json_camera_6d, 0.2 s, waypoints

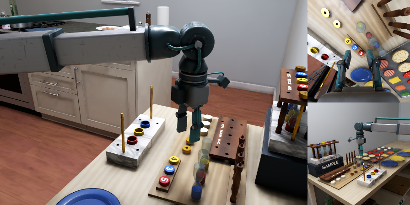R 86 72 640, -1 90 44, 49 39 -78, 42. Base. Camera 488, 1 -90 -43
{"arm": {"position": [0.086, 0.072, 0.640], "rotation": [0.873, -0.202, 0.444, 0.488, 0.386, -0.783], "gripper": 0.042}, "base": [0.000, 0.000, 0.000]}

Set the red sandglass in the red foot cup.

{"arm": {"position": [0.121, 0.098, 0.622], "rotation": [0.873, -0.203, 0.444, 0.488, 0.382, -0.785], "gripper": 0.042}, "base": [0.000, 0.000, 0.000]}
